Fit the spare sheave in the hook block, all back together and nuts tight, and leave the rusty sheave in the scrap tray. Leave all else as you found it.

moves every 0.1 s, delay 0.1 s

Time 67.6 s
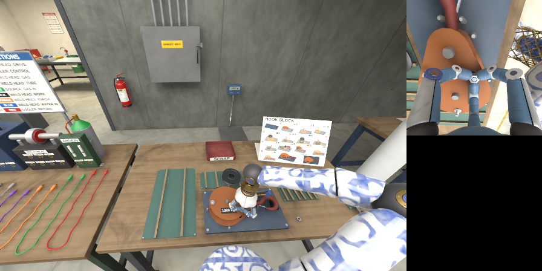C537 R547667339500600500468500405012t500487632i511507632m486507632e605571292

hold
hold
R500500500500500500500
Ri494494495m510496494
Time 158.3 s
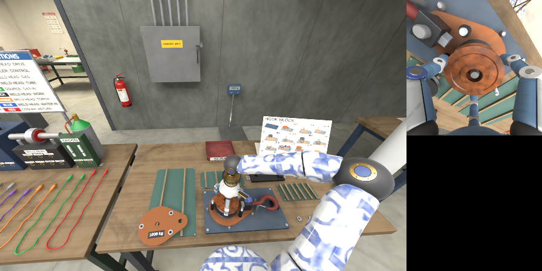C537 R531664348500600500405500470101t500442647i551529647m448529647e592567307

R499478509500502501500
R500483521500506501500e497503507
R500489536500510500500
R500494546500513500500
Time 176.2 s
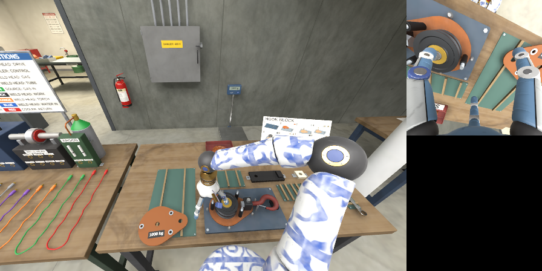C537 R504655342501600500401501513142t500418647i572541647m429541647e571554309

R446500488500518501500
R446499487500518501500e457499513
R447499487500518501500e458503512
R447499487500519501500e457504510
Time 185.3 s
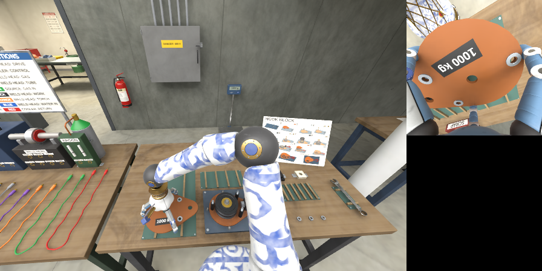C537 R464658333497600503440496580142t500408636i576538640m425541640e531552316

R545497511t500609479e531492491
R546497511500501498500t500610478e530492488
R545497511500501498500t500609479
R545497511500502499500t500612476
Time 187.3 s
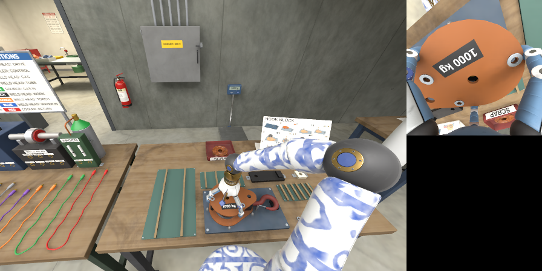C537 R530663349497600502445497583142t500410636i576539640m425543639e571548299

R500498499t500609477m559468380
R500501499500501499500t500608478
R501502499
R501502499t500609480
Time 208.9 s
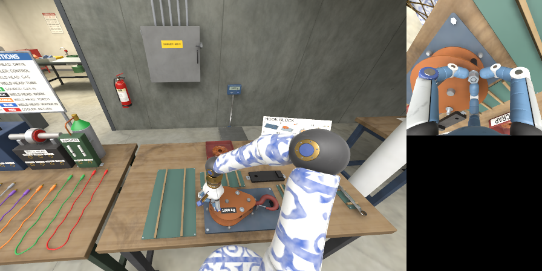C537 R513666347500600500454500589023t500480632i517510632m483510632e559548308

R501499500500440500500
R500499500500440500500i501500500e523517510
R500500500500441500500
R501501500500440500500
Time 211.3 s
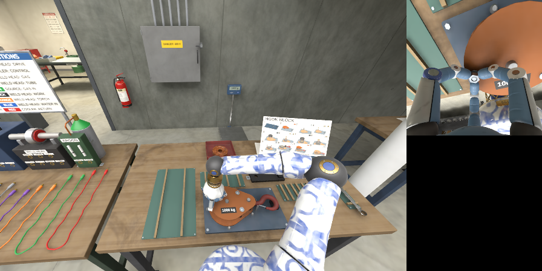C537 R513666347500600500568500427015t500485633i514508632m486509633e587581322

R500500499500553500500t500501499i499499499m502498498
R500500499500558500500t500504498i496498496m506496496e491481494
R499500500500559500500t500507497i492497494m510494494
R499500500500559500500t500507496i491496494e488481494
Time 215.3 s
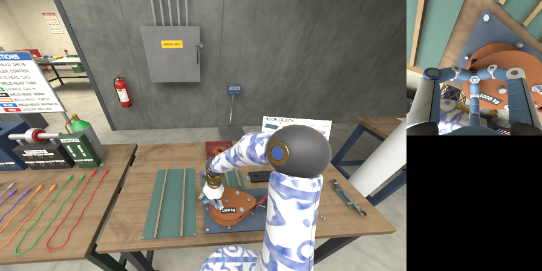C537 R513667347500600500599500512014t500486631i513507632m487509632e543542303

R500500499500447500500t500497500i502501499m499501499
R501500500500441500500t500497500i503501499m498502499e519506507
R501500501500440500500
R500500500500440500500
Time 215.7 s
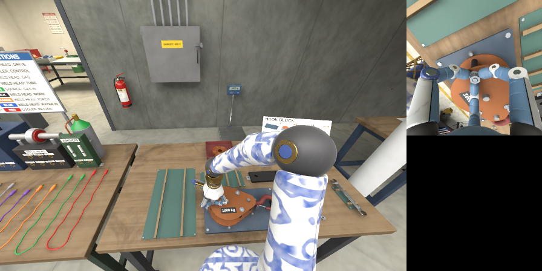C537 R513667347500600500568500573020t500482631i516509632m484510632e548544304

R500500500500440500500t500499500e521509508
R500500500500441500500t500499501i501501501m499500501
R501500500500440500500t500499501m499499501
R500500500500440500500t500499501e523513509
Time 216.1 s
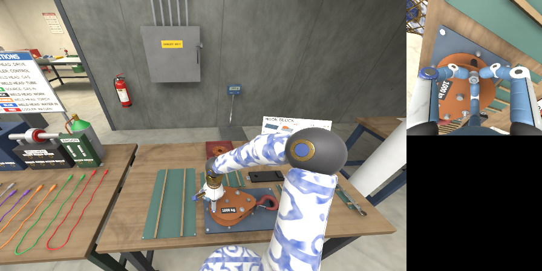C537 R513667347500600500486500599023t500481631i517509632m483511632e557547308

R500500500500440500500
R501500500500440500500e523516510
R500499500500440499500
R500500500501441500500e522519510
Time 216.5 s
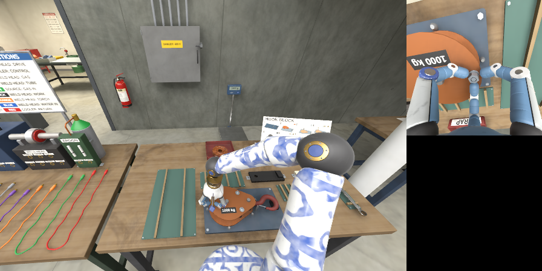C537 R513667347500600500413500550024t500480632i518510633m482510632e567553311

R500500500500440500500
R501500500500440500500
R500500500500440500500e518521509
R500500500501440499500
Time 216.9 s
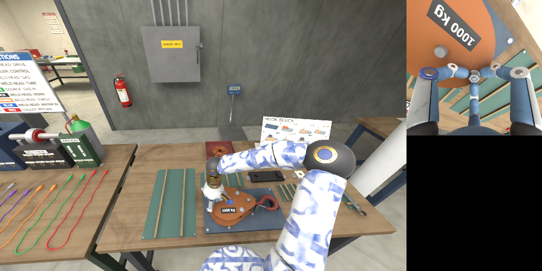C537 R513667347500600500407500464024t500480632i518510633m482510632e575562315

R500500500501441499500e514522509
R500500499500440500500
R501500500500440500500
R501500500500440500500e511520507
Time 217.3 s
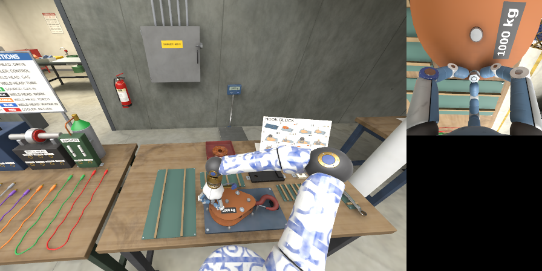C537 R513667347500600500470500405024t500480632i518510633m482510632e582571319

R499500500500440500500
R500500500500440500500e508520506
R500500500501444500500
R500500500501465500500
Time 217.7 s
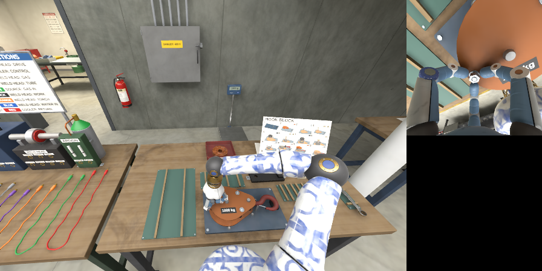C537 R513667347500600499556500417024t500480632i518510633m482510632e587580322

hold
hold
hold
R500499500500502500500t500505500i495498500m504498500
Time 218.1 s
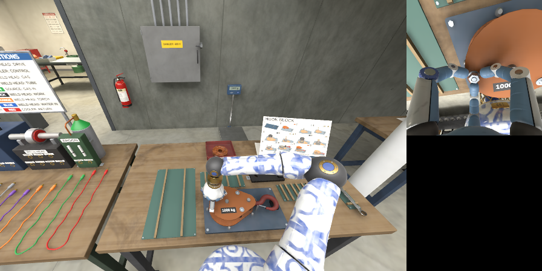C537 R513667347500600500578500438024t500480632i518510633m482510632e588582322

R500499500500505500500
R500500500500514500500i495498500m504498500e499498500
R500500500500526500500t500504500i495497500m504497500
R500500500500541500500t500499500m504497500
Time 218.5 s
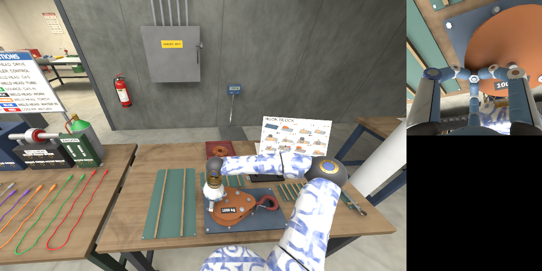C537 R513667347500600500572500430016t500484632i514508633m486508633e587581322

R500500499499552500500t500500499i498499498m502499498e492485496
R500500500499558500500t500503498i495498496m505497496
R500500501500560500500t500506496i491497493m507495494e490482494
R499500500500560500500t500506496i491496494m508494494
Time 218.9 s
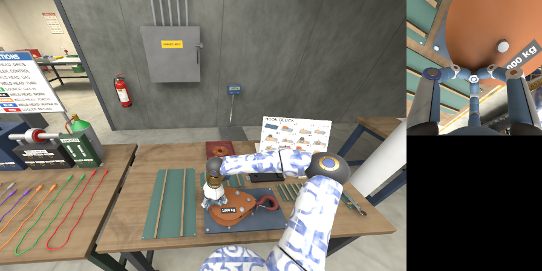C537 R513667347500600499508499400014t500485632i513506633m487508633e584575320

R499500500500560500500t500505497
R499499500500560500500e486479493
R499499500500559500500m507495495
R500500500500560501500e484481492
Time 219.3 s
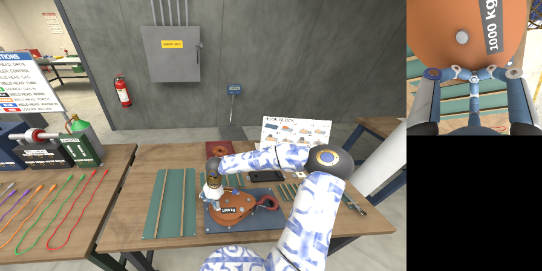C537 R514667347500600500427500431012t500486632i512506632m488507632e579566317

R499499500500560500500
R499499500500560500500e481481491
R499500500500560500500
R500499500500560501500
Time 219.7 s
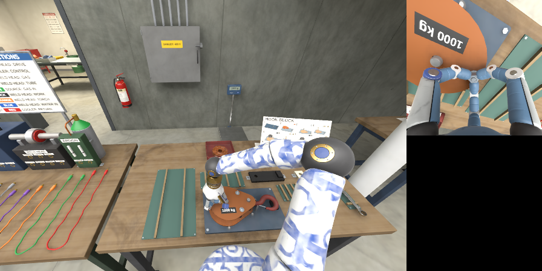C537 R513667347500600500401500513012t500485632i512506632m488507632e571557314

R500499500500559501500e480484490
R500500500500560500500
R499500500499559500500
R499500500500559500500e480489492
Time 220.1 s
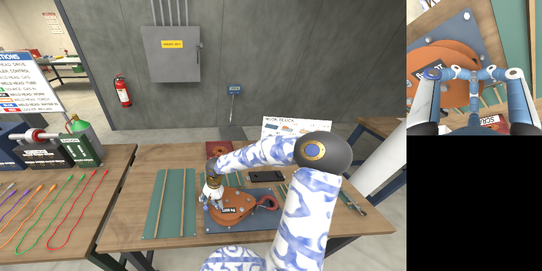C537 R513667347500600500448500585012t500485632i512506632m487507632e561550310

R500500500500560500500
R500500500500560501500
R499500499500559501500
R499500499500559500500e483493494
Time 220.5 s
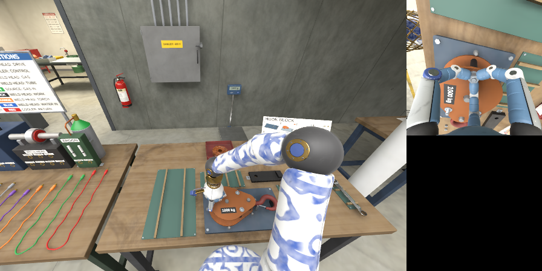C537 R513667347500600500534500594012t500486632i511506632m487507632e552545306

R499500499500559500500
R499500499500559500500
R499500499500555500500
R499500499499535500500
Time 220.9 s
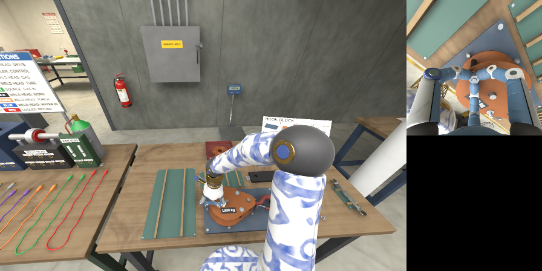C537 R513667347500600500594500533012t500486631i512507632m487508632e545543303

R499500499500513500500
hold
hold
R500500500500500500500
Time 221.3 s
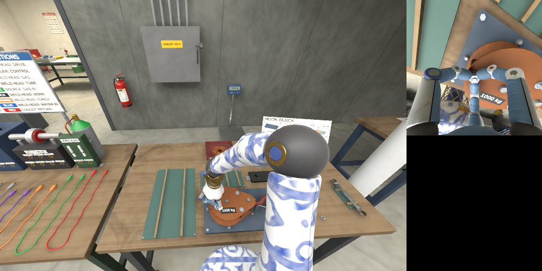C537 R514667347500600500600500502012t500486631i512507632m487508632e542542302

hold
hold
hold
R500500500500500500500
hold
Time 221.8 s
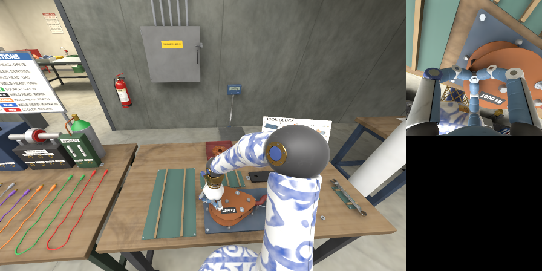C537 R514667348499600501600501501012t500486632i512507632m487508632e542542302

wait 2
Rt500504497i492497495m507494495
R499500500500497500500t500502499i496499498m503497498
R498500499499493499500t500499500i499500500m501500500
R498500499499486499500i501500500m499501500
R499500500500478500500t500498500i502500500m499501500
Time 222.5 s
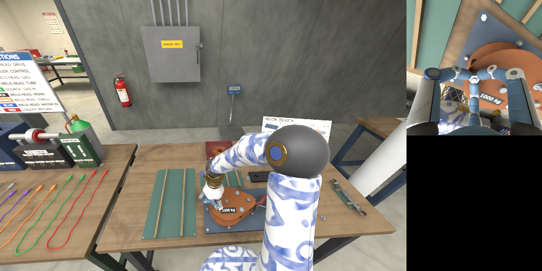C537 R514667347500600500600500506013t500486632i512508632m487508632e542542303

R500500500501462500500t500497500i502500499m498501500
R500500500500448500500t500496500i503500499m497502500
R500500500500442500500i503501499m497502500e518506507
R500500500500440500500m498502500
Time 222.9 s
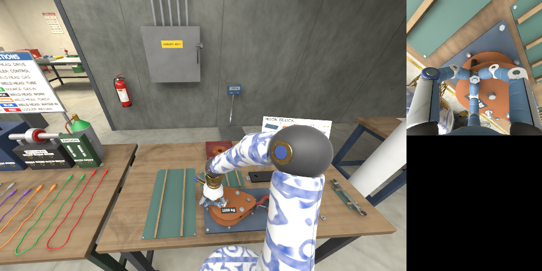C537 R513667347500600500583500556019t500482632i515509632m484509632e545543304

R501500500500440500500
R500500500500440500500t500499500m501500500e521509508
R500500500500440500500t500499501i501501501m500499500
R501500500500440500500
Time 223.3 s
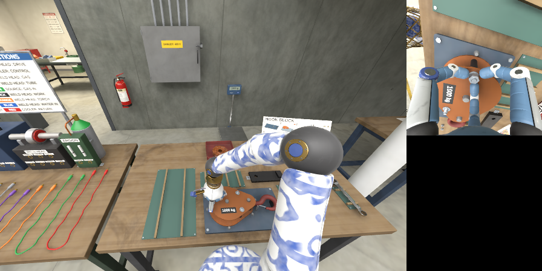C537 R513667347500600500508500600023t500481632i517509632m482511632e554546307

R500500500500440500500e522512509
R500500500500441500500
R501500500500441500500e523516510
R500500500500441500500
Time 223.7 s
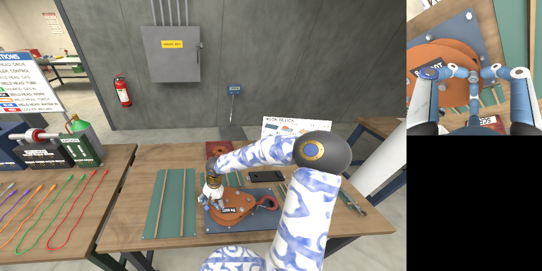C537 R513667347500600500427500568024t500480633i518510632m482510632e563551310

R500500500501440500500e522519510
R500500500501440500500
R501500500500440499500
R500500500500440499500e518521510
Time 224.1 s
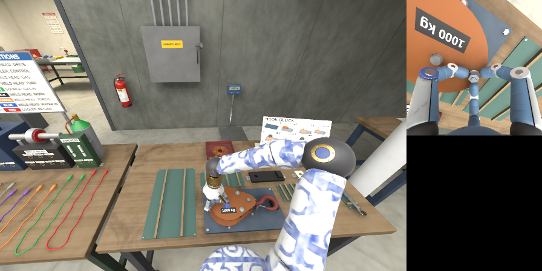C537 R513667347499600500401499486024t500480633i518510632m482510632e573559314

R500500500500440500500
R501500500500441500500
R500500500500441500500e514521508
R500500500501440500500
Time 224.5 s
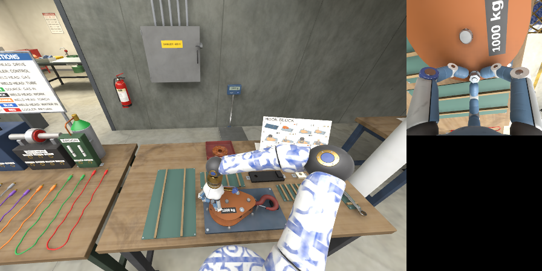C537 R513667347500600500449500414024t500480633i518510632m482510632e580568318

R500500500501440500500e512521507
R500500499500440499500
R500500499500440499500
R500500500500444500500e508519505
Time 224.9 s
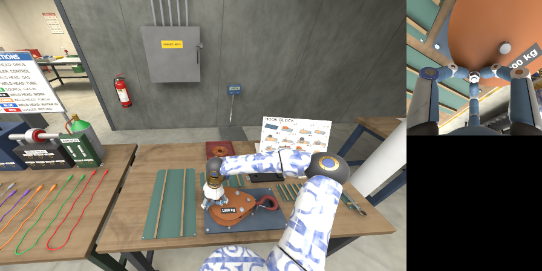C537 R513667347500600500535500406024t500480633i518510632m482510632e585577321

R501500500500465500500
R500500500500487500500
hold
R500500500
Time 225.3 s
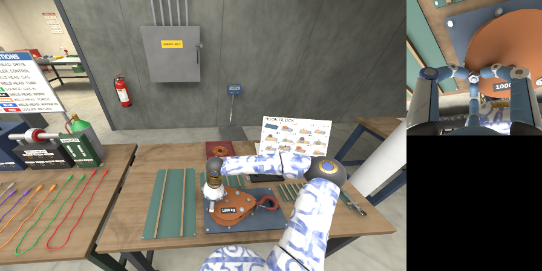C537 R513667347500600500578500438024t500480633i518510632m482510632e587582322

Rt500503500i498499500m502499500
R500500500500502500500t500505500i496498500m504498500
R500500500500505500500t500505500
R500500500500514500500t500504500i496497500m504498500
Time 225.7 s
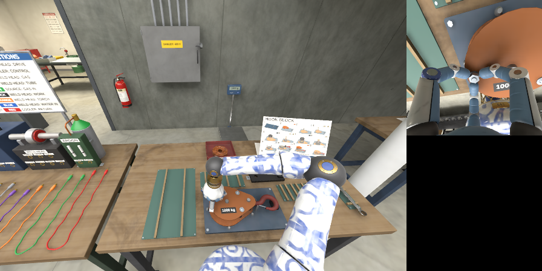C537 R513667347500600500577500436019t500484633i515509633m484509632e587582323

R500500500500526500500t500499500i496497500m504498500
R500500499500541500500i496497500m500501500e495488496
R500499500500553500500t500502499i498499499m502499499
R500500500500558500500t500505497i495498495m505497496e491482495
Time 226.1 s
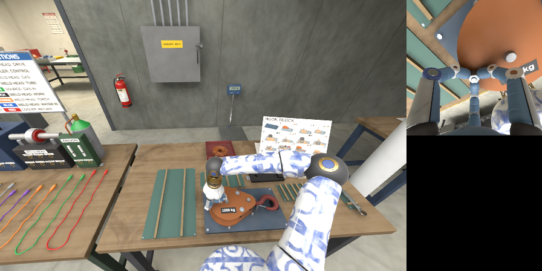C537 R513667347500600500539500408015t500483633i513506633m487509633e586578321

R499500500500559500500t500508496i492497493m509494494
R499500500500559500500i491496493m509494493e489481494
R499499500500560500500
R499499500500560500500
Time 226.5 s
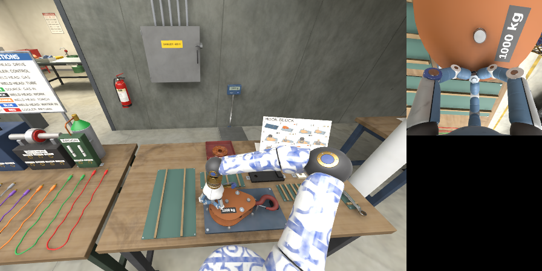C537 R513667347500600500454500411014t500485633i513507633m487509632e581570319

R499500500500560500500e485480492
R499500500500560501500
R499500500500560501500
R499500500500559500500e481482492
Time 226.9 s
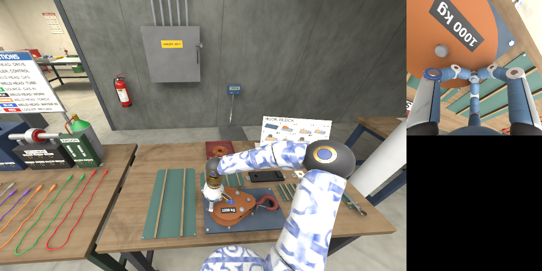C537 R513667347500600500402500480014t500485633i513507632m487509632e574561315

R499500500499560500500
R499500500499560501500
R499500500500559500500e479484492
R499500500500560500500
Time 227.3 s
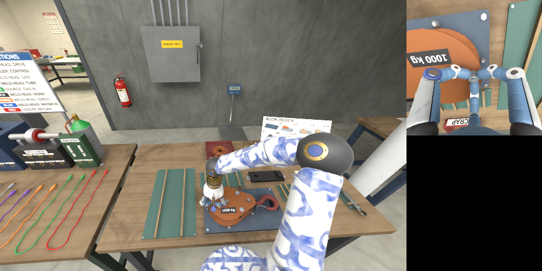C537 R513667347500600500422500563014t500485633i513507632m487508632e565553311

R499500501500560500500
R499500500500560500500e480489492
R500500500500559500500
R500500500500559501500
